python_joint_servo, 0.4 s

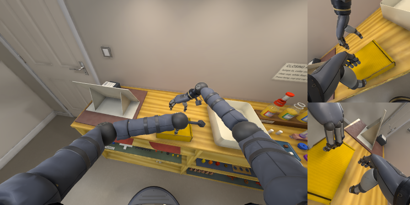R joints 56 26 -49 54 86 -73 -68, 632 -175 959, 0 0 -100, 18 98 0, 83, tips 15 -2 124, 21 96 126, 4 96 125, -12 96 122, -27 97 106. L joints 55 -1 -81 89 22 -90 75, 474 -133 972, -7 1 -100, -99 13 7, 54, tips 15 -12 124, 21 -81 125, 4 -81 125, -13 -82 122, -28 -83 109. Torso joints 831. Base. Head 0 46. Camera 131 0 1544, 70 0 -72, 0 -100 0
right.servo_j([0.970, 0.457, -0.862, 0.947, 1.499, -1.276, -1.183])
right.gripper.move(0.083)
right.move_thumb(0.015, -0.002, 0.124)
right.move_index(0.021, 0.096, 0.126)
right.move_middle(0.004, 0.096, 0.125)
right.move_ring(-0.012, 0.096, 0.122)
right.move_little(-0.027, 0.097, 0.106)
left.servo_j([0.957, -0.018, -1.412, 1.558, 0.384, -1.565, 1.316])
left.gripper.move(0.054)
left.move_thumb(0.015, -0.012, 0.124)
left.move_index(0.021, -0.081, 0.125)
left.move_middle(0.004, -0.081, 0.125)
left.move_ring(-0.013, -0.082, 0.122)
left.move_little(-0.028, -0.083, 0.109)
torso.move(0.831)
base.move(0.000, 0.000, 0.000)
head.move(0.001, 0.799)

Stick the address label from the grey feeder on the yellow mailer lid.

right.servo_j([0.969, 0.457, -0.862, 0.948, 1.499, -1.275, -1.183])
right.gripper.move(0.084)
right.move_ring(-0.012, 0.097, 0.122)
right.move_little(-0.027, 0.096, 0.106)
left.servo_j([0.963, -0.019, -1.403, 1.571, 0.392, -1.584, 1.314])
left.move_little(-0.028, -0.084, 0.109)
